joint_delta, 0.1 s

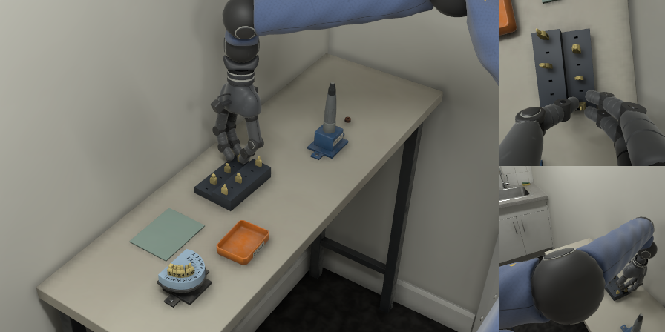R joints 111 22 -121 75 -71 33 141, 905 -138 44, -10 13 -99, 99 4 -10, 9, tips 0 -16 176, 15 15 178, -15 15 178. Torso joints 571. Base. Camera -181 795 1126, 59 -52 -62, -67 -75 0

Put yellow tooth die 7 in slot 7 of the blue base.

R500500500500500500500491t500502499i500498499m500496499 B500500500
